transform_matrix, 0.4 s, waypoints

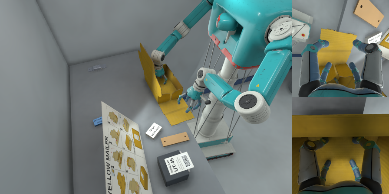R 457 -92 15, 0 1 -100, -82 58 1, 79, tips 0 -46 123, 46 0 123, 0 46 123, -47 0 123. L 358 216 95, 37 7 -93, 30 93 19, 79, tips 0 48 123, 45 0 123, 0 -45 123, -45 0 123. Base. Camera 649 799 891, -7 -66 -75, -98 17 -6
right matrix: -0.579 -0.815 -0.005 0.457 -0.815 0.579 0.007 -0.092 -0.003 0.008 -1.000 0.015; gripper: 0.079; thumb: 0.000 -0.046 0.123; index: 0.046 0.000 0.123; middle: 0.000 0.046 0.123; ring: -0.047 0.000 0.123
left matrix: -0.879 0.302 0.367 0.358 0.349 0.935 0.066 0.216 -0.324 0.186 -0.928 0.095; gripper: 0.079; thumb: 0.000 0.048 0.123; index: 0.045 0.000 0.123; middle: 0.000 -0.045 0.123; ring: -0.045 0.000 0.123
base: 0.000 0.000 0.000

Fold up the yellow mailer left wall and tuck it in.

right matrix: -0.580 -0.815 -0.005 0.456 -0.815 0.580 0.015 -0.092 -0.010 0.013 -1.000 0.002; index: 0.037 0.000 0.124; middle: 0.000 0.047 0.123; ring: -0.053 0.000 0.123
left matrix: -0.853 0.159 0.497 0.346 0.220 0.973 0.067 0.255 -0.473 0.166 -0.865 0.073; thumb: 0.000 0.046 0.123; index: 0.046 0.000 0.123; middle: 0.000 -0.046 0.123; ring: -0.047 0.000 0.123
